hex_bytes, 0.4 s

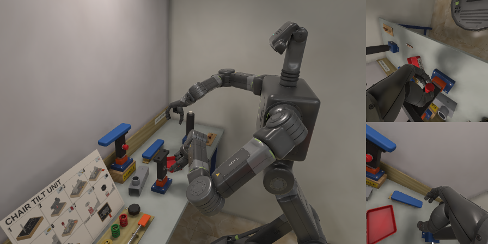R -28 574 1236, -9 99 6, -83 -11 55, 60, tips 15 9 125, 24 84 125, 6 84 126, -10 40 66, -21 39 60. L -25 703 972, -74 67 -8, -36 -50 -79, 20, tips 15 -29 124, 24 -64 125, 6 -63 125, -10 -43 56, -22 -42 51. Base. Camera 1604, 1 43 90, 100 -3 0

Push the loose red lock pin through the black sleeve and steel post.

7FD7F37F78008008005F58008008008008008008008008008008008008008008007AE80F840800800800F4380E79F7CD7FB8417E880882E7F3800800800800800800800800800
